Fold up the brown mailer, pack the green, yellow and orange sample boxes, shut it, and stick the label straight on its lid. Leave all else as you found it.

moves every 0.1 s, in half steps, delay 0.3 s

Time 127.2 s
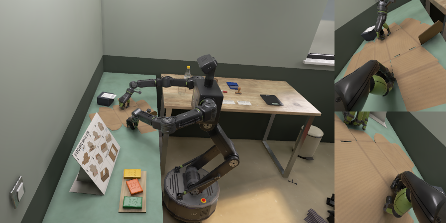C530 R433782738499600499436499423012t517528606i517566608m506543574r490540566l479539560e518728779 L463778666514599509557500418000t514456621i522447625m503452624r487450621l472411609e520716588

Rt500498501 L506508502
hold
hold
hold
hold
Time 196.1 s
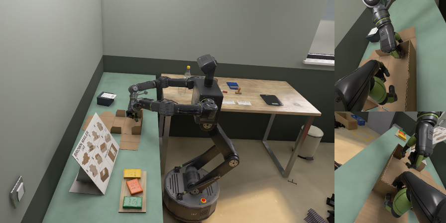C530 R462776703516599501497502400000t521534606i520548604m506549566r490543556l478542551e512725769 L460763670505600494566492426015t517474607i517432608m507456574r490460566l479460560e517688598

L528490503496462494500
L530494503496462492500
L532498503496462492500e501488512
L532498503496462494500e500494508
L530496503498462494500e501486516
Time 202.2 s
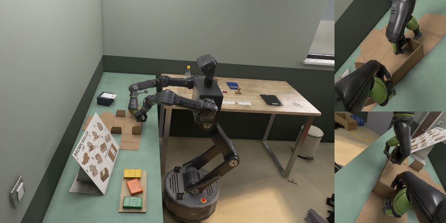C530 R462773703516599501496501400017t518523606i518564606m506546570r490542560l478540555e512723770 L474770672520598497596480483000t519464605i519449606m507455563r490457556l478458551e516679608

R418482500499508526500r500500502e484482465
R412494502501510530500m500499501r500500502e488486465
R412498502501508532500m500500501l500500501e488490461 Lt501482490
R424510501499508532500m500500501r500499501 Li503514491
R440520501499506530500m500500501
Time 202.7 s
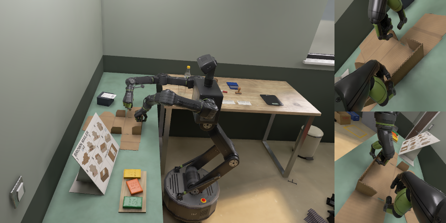C530 R445761704502600500491500400013t517527606i517566607m506544573r490541565l479539559e508716762 L474770672520598497596480483000t519464605i519449606m507455563r490457556l478458551e516679608

R466518500501504520500
R488506501
hold
hold
R490522496498502500500
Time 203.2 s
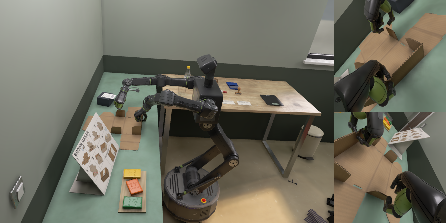C530 R428764704479598500486497401013t517527606i517566607m506544574r490540566l478539560e506717757 L474770672520598497596480483000t519464605i519449606m507455563r490457556l478458551e516679608

R480544495
R486550495
R496540498
R502522500
hold
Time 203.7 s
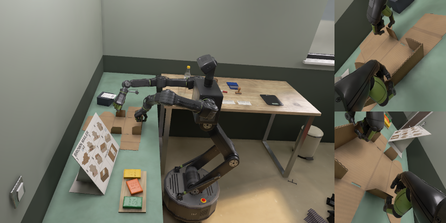C530 R425770703479598499485496401013t517527606i517566607m506544574r490540566l478539560e506720751 L474770672520598497596480483000t519464605i519449606m507455563r490457556l478458551e516679608

hold
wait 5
Rt500505500i500495500
hold
hold
Rt500498500i501495500
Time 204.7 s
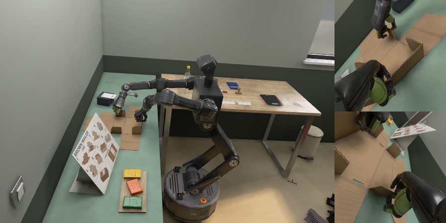C530 R425774703479598499485496401013t517527606i517566607m506544574r490540566l478539560e506722751 L474770672520598497596480483000t519464605i519449606m507455563r490457556l478458551e516679608

R502498500t500497500i501495500
hold
Ri500495500
Ri500495500
Ri500495500
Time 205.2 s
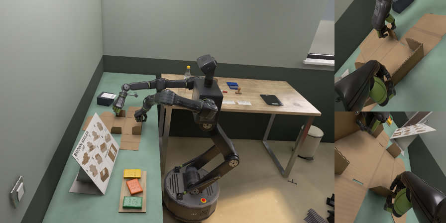C530 R425774703479598499485496401007t517529606i519559608m506544574r490540566l478539560e506722751 L474770672520598497596480483000t519464605i519449606m507455563r490457556l478458551e516679608

Rt500501500i500499500
Rt501506498i501496497m500500499r500500499l501501499
Rt500505500i500497500m500500501r500500501l500501500
Rt500505500
Rt500504498i500497499m500500499r500500499
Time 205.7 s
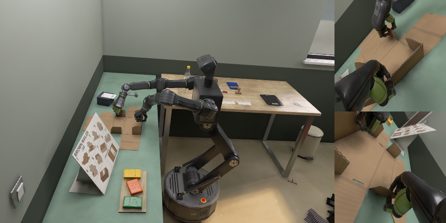C530 R425774703479598499485496401005t517528607i519553608m506544574r490540566l478539560e506722751 L474770672520598497596480483000t519464605i519449606m507455563r490457556l478458551e516679608

Rt501510494i502492493m500500497r500500497l501500498
Rt502516490i503487489
Ri503489492m500500497r500500497l501501497
Rt502518490i503486491m500500497r500500497l501500497
Rm500500497
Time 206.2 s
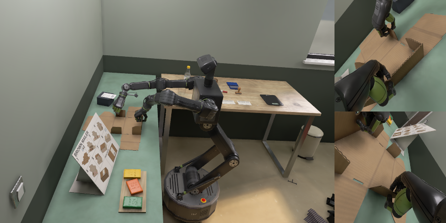C530 R425774704479598500485496401000t518534606i520549606m506545573r490540564l479539558e506722751 L474770672520598497596480483000t519464605i519449606m507455563r490457556l478458551e516679608

Rm500500497r500500497l500500498
Rm500500497r500500497l500500498
hold
Ri503486489m500500497r500501497l500501498
hold
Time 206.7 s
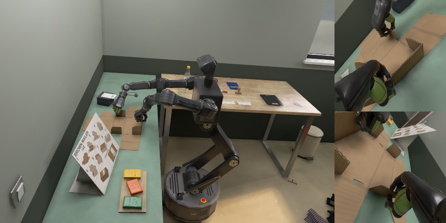C530 R425774703479598499486496401000t517534607i520548606m506546571r490540561l479540555e506721751 L474770672520598497596480483000t519464605i519449606m507455563r490457556l478458551e516679608

R504498500
R508492498500500500500m500500497r500501499l500501498
R514488499500498500500
R520486497500496500500
R524486497500496500500r499502499
R528488493500496502500
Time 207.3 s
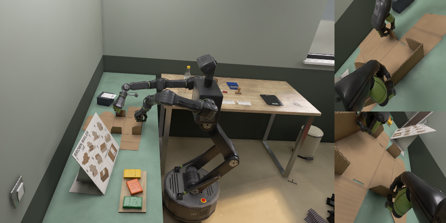C530 R426774703479598499486496401000t517534607i520548607m506548568r490541557l478541552e506721753 L474770672520598497596480483000t519464605i519449606m507455563r490457556l478458551e516679608

R534490494500496504500
R538492492500494506500e514498545
R540494492499492512500t506519488
R544500492499492516500
R548506492497492520500
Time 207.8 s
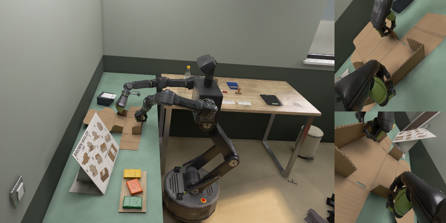C530 R431771704477597500489497401000t514534607i520547606m506549567r490543556l478542551e508722761 L474770672520598496596479483000t519465605i520450606m507454563r490457556l478458551e516679607

R548514492495492524500t509519487i503488490
R548522492495492524500t508519488i503487490
R548530492495494524500
R544536492497496522500
R538540490499496516500
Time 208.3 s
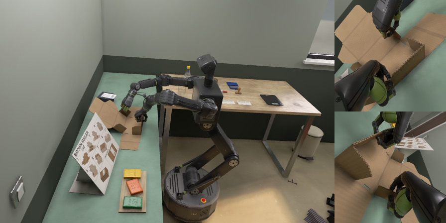C530 R439768704456590496496494400000t512534608i520547606m506549566r490543556l478542551e517724778 L475770672520598496596479483000t519465605i520450606m507454563r490457556l478458551e516679607

R534542490499496512500
R529542489500496508500
R520540491498496502500
hold
hold
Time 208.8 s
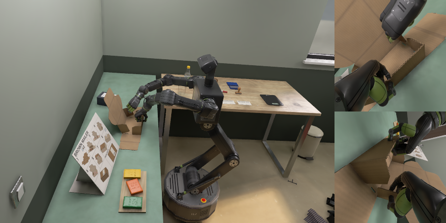C530 R446770704438578494499492400000t511534607i520547606m506550566r490543556l478542551e523727787 L475770672520598496596480483000t519465605i520450606m507454563r490457556l478458551e516680608

hold
R519530489
R531530489
R527524489
R515518489
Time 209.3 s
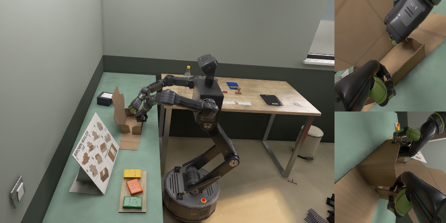C530 R448771704436577494499491400000t511534607i520547606m506550566r490543556l478542551e525728788 L475770672520598496596480483000t519465605i520450606m507454563r490457556l478458551e516680608

hold
hold
R512516491
R514516491
hold
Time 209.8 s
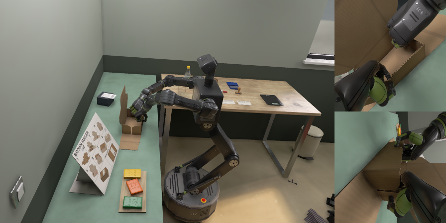C530 R451773704437577494499491400000t511533608i520546607m506549566r489544555l478542550e526728788 L475770672520598496596479483000t519465605i520450606m507454563r490457556l478458551e516680608

hold
hold
R508510492502506506500
R508506492505512518500
R506506492507510522500
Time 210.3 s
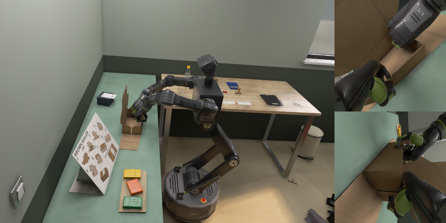C530 R452773703437577494500492400000t511533609i520546607m506549566r489544555l478542550e526729789 L475770672520598496596479483000t519465605i520450606m507454563r490457556l478458551e516680608

R506506490507508520500
R506508490509510520500t508520486i503489490m500498499
R508510490509512522500
R508512490509512522500
R509514488509510520500
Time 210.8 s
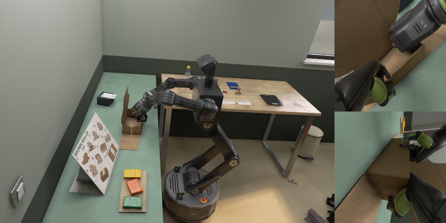C530 R451773703424565504492497400000t512533609i520546607m506548566r490543556l478542551e529737787 L475770672520598496596479483000t519465605i520450606m507454563r490457556l478458551e516680608

R508516490505506516500
hold
hold
R508520496 L502506500t501485493i503511493
Ri503487489m500499498 L502498500t500494498i501505498
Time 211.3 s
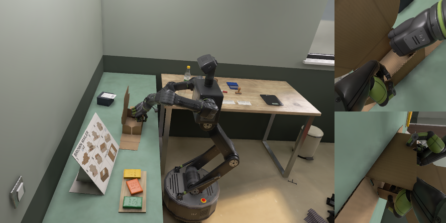C530 R451772702418555514484500401000t514534608i520547607m506547566r490543556l478542551e530743785 L475770672520598496596480483000t519465605i520450606m507454563r490457556l478458551e516680608

L502492500t500501500i500499500
L502484500t500504501i500497499
L502460500t500505501i499495499
L502442494500502502500t498515500i497481501m500501504r500500503l500501501
L503456472502514504500t497514500i497481501m500502507r500502506l501502505e524478461
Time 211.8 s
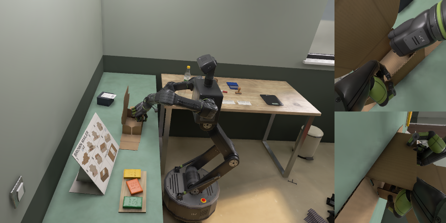C530 R451773702418556514484501401000t514534608i520547607m506546565r490543556l478542551e530743785 L475769672521598496596479483000t519466606i520449606m507455563r490457556l478458551e516679607

Re512522497 L502480446506526508500t498508499i498485501m500501506r500501504l500502504e529494435
L501492434508532510500m500500506r500502505l501501506
L501494434508534510500m500500505r500502503e534526413
L501496434506534510500r500502503l501500504e538540412
L501494434505532512500r500500502
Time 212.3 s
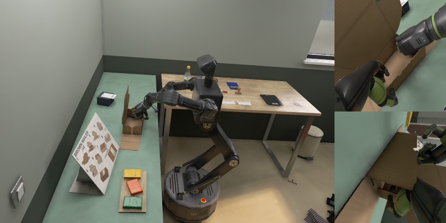C530 R451772702418556514484501401000t514534608i520547607m506546565r490543556l478542551e530742785 L475760663514599496593485467022t516480606i517428607m507456570r490458561l478461555e523675594

L503494434505532512500i500499500r500500502
L503494436506534510500
L501496434506534510500m500500501
L499496434508534510500
L487506433508534508500
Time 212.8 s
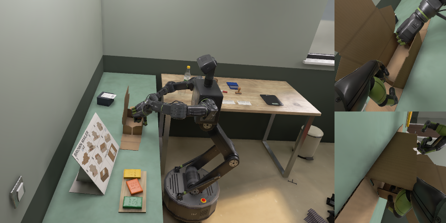C530 R451772702418556513484501401000t514534608i520547607m506546565r490543556l478542551e530742785 L474759645503600499579497439022t516480606i517427607m507456574r490460565l479461559e535684573

L475518431508534506500
L467524430508534504500
L465526430510534506500
L465526432510536506500e490550504
L465526430510536506500e475540515
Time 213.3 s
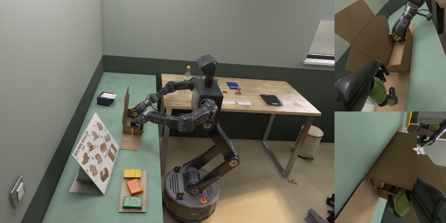C530 R451772702418556513485501401000t514534608i520547607m506546565r490543556l478542551e530742785 L469762627497600507557507418022t516480606i517427607m507456574r490460566l479461559e544698563

L465524432510534506500
L467528434508534506500
L472542447506528504500
L480552461504518502500
L491536480502508502500
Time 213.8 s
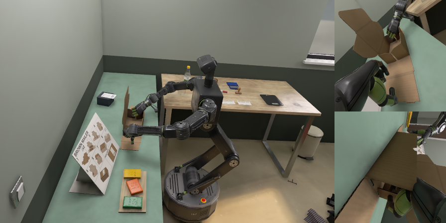C530 R451773702418556513485501401000t514534608i520547607m506546565r490543556l478542551e530742785 L459769609495598517527518405022t516480606i517427607m507456574r490460566l479461559e537711567

L498512494
hold
hold
hold
hold
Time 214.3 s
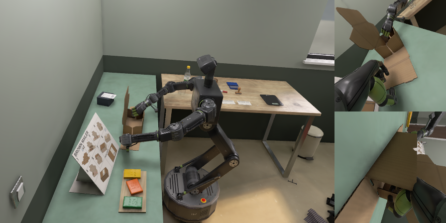C530 R451773702418556513485501401000t514534608i520547607m506546565r490543556l478542551e530742785 L457777603496598520519521404022t516479606i517427607m507456574r490460566l479461559e532717573

hold
hold
L502496502
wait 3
L510516506500498500500
L515532513500496500500
L512532511
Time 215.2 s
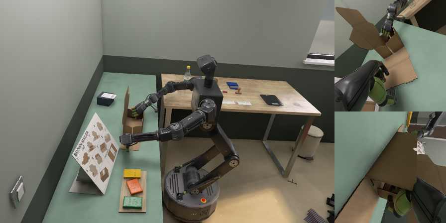C530 R451773702418556513485501401000t514534608i520547607m506546565r490543556l478542551e530742785 L457777603496598520519520404022t516480606i517427607m507456574r490460566l479461559e532717573

L506520506
L502510510
L501510518t500499501
R506520498 L503510522502500498500
L503508522
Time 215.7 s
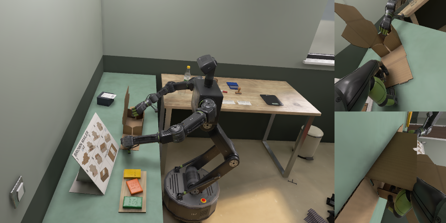C530 R451772702418556513485501401000t514534608i520547607m506546565r490543556l478542551e530742785 L459782605495598520521520404022t516479606i517427607m507456574r490460566l479461559e534719572

L503506520t502499501
L503504518
L503498518t503497501
L503492516
L503486516
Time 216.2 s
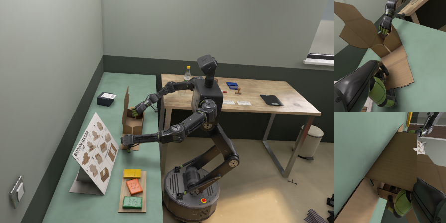C530 R451773702418556513485501401000t514534608i520547607m506546565r490543556l478542551e530742785 L459782607495598519522520404024t515481606i517427607m507456574r490460566l479461559e534719571

L503478516t504494499
L501466520
L503458526t504491497
L502452534502502500500t504490496
L502446544502504500500t505489495
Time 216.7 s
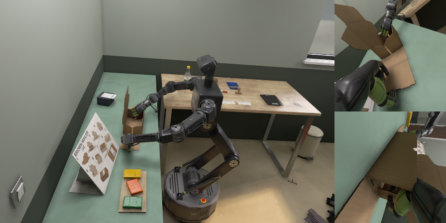C530 R451773702418556513485501401000t514534608i520547607m506546565r490543556l478542551e530742785 L459779608496598520521520404027t515484609i517427607m507456574r490460566l479461559e534717571

L504442548t505488496
L504442550500504498500t504490497
L504444548t504493498
L502440546500502500500t499502501e492470506
L502446550500504500500t497506502e490470510
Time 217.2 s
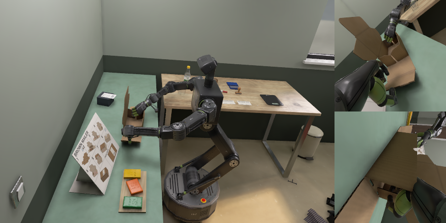C530 R451773702418556513485501401000t514534608i520547607m506546565r490543556l478542551e530742785 L459765616496598520519521404019t518476605i517427607m507456574r490460566l479461559e534711570

L502456556502506500500t496506503e487478515
L501464560
L501466562500504500500t499502501
L503472564500506502500
L503478568500506500500
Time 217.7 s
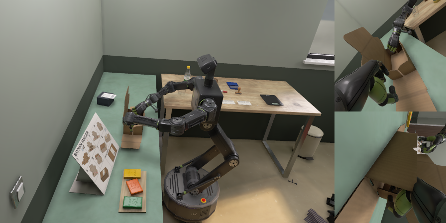C530 R452773702418556513484501401000t514534608i520547606m506546565r490543556l478542551e530742785 L459752630497598521516521404021t517478606i517427607m507456574r490460566l479461559e531705573

L501484568500504500500e477486529
L501490564500504500500
L501496560504502500500
L501498558508500502500
L501506556508500502500
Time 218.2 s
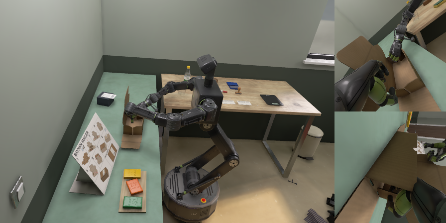C530 R452773702418556513484501401000t514534608i520547606m506546565r490543556l478542551e530742785 L459746648498598520512520403022t517479607i517427607m507456574r490460566l479461559e525702580

L502514552508500500500
L500524550508500500500e485518521
L500534544508500502500e485518519
L500542536508500502500
L503548528508500500500
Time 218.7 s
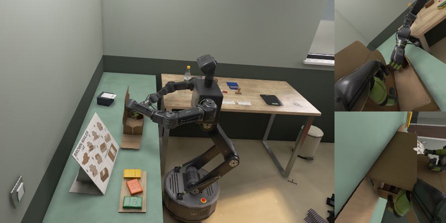C530 R452773702418556513485501401000t514534608i520547606m506546565r490543556l478542551e530742785 L459747662497597526511526404022t517479607i517427607m507456574r490460566l479461559e522704584

L501550520508500500500
L500548508508500502500
L501502486508500502500
L504452466510500500500
L504420452512500503500
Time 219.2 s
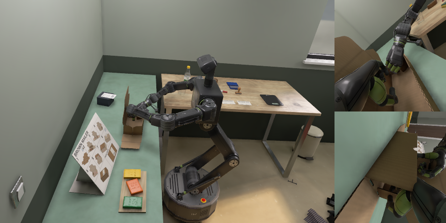C530 R452773702418556513484501401000t514534608i520547606m506546565r490543556l478542551e530742785 L459760672497594533510533406022t517479607i517427607m507456574r490460566l479461559e519715589

L502412446516500503500
L502426450514500501500
L502448456512500501500
L502460460510500500500
L502462454510500500500e515508483
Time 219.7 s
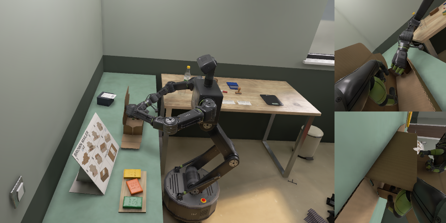C530 R452773702418556513484501401000t514534608i520547606m506546565r490543556l478542551e530742785 L459745662494590544510544411022t517479607i517427607m507456574r490460566l479461559e525712580

L501466430512498501500e523522477
L500474406516496501500e529532473
L501488392518494503500e535538472
L503500396518494503500e531536477
L503504438510496500500
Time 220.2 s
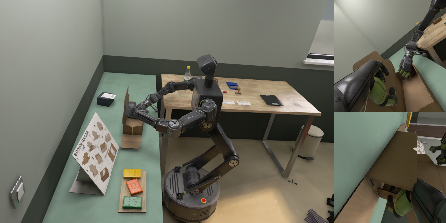C530 R452773702418556513484501401000t514534608i520547606m506546565r490543556l478542551e530742785 L459735650494585551510552415022t517479607i517427607m507456575r490460566l479461559e529714575

L501502480
L500500502500500500500
hold
L502502498498500500500
L501528478488498497500
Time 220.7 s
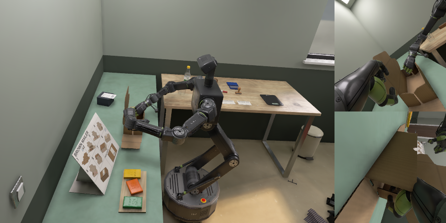C530 R452773702418556513485501401000t514534608i520547606m506546565r490543556l478542551e530742785 L459734630490579561513562422022t517479607i517427607m507456575r490460566l479461559e536721570

L502556458478496495500
L502568448474496495500
L502568448474496495500
L502568448474494495500
L500570448472494495500e504498496
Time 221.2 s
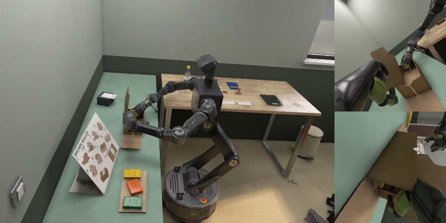C530 R452773702418556513485501401000t514534608i520547606m506546565r490543556l478542551e530742785 L459743623491585552516553416022t517479607i517427607m507456575r490460566l479461559e537721569

L500574454472496495500e498496500
L500576464474500495500
L501582474478500495500
L501580482486500497500
L500548492492500500500
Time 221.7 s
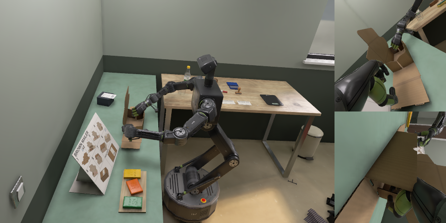C530 R452773702418556513485501401000t514534608i520547606m506546565r490543556l478542551e530742785 L459763609494595529521530407022t517479607i517427607m507456575r490460566l479461559e537722569

L502514498
L502498500
hold
L502500502
L502516502
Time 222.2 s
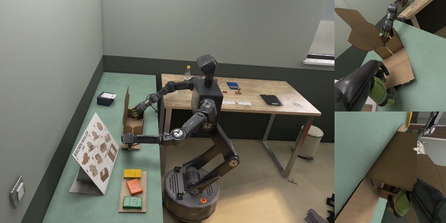C530 R452773702418556513485501401000t514534608i520547606m506546565r490543556l478542551e530742785 L460777605496598520521520404022t517479607i517427607m507456575r490460566l479461559e537725571

L502530502502498500500
L502530502
L502520504
L502512510
L501510518
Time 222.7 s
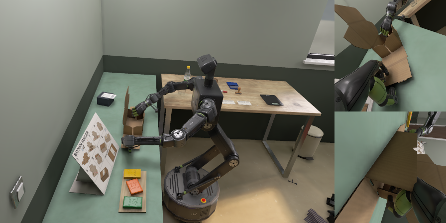C530 R452773702418556513485501401000t514534608i520547606m506546565r490543556l478542551e530742785 L460782605495598521522521405022t517479606i517427607m507456575r490460566l479461559e537728571

L501510524500500500500i500500501
L503508526
L503506518
L504502510t501500501
L502498504
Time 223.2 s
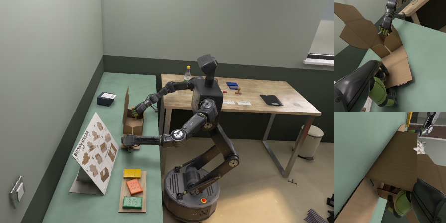C530 R452773702418556513485501401000t514534608i520547606m506546565r490543556l478542551e530742785 L460782609495598520523521405022t516479606i517428607m507456575r490460566l479461559e537728571

L502492502e496492498
L502484504
L502476504
L502468506
L502460510500502500500
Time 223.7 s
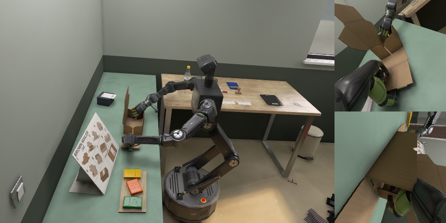C530 R452773702418556513485501401000t514534608i520547606m506546565r490543556l478542551e530742785 L460781610495598520522521405022t517479607i517427608m507456575r490460566l479461559e537727571

L501454520
L501450528500502500500t500500499
L501442532
L502440534500502500500t500499499
L502438540500504500500e488470503
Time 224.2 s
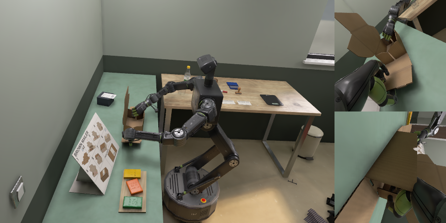C530 R452773702418556513485501401000t514534608i520547606m506546565r490543556l478542551e530742785 L460770614495598520521521405022t517479607i517427608m507456575r490460566l479461559e537723570

L502440546500504500500
L502446552500504500500
L501456556500504500500
L501464558500506500500
L501468562500506500500
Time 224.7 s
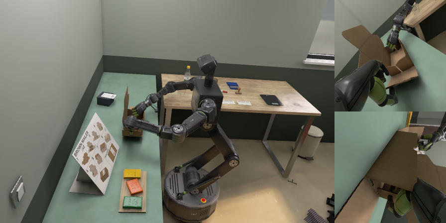C530 R452773702418556513485501401000t514534608i520547607m506546565r490543556l478542551e530742785 L460754625496598521518521404022t517479606i517427608m507456575r490460566l479461559e534716571

L501472564500504500500
L501478566500504500500
L501486568500504500500e473488529
L501490566502504500500t500500501
L501494562504502500500
